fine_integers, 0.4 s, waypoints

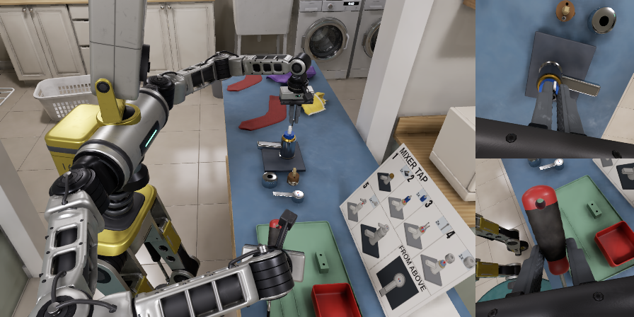R 448 -211 273, 0 71 -71, 100 0 1, 29. L 458 433 213, 0 0 -100, -97 -22 0, 8. Base. Camera 456 -670 882, -14 77 -62, 98 18 0
44834,-21104,27301,-17588,-17660,-7362,2919,45804,43267,21254,24561,-19540,42,765,0,0,0

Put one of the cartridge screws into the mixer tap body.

44815,-21088,27325,-17590,-17664,-7358,1925,45161,45828,18944,24455,-19661,61,2,3,1,0
